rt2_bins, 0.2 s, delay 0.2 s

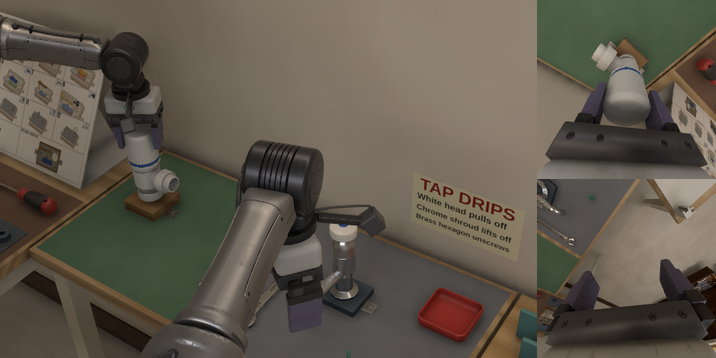R 603 -151 307, 0 0 -100, 0 -100 0, 94. L 497 471 162, 0 0 -100, -92 40 0, 58. Base. Camera 417 -823 1003, 19 77 -60, 96 -29 -6

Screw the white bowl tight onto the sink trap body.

0 128 128 128 128 128 128 0 128 128 128 128 128 80 116 128 128 128
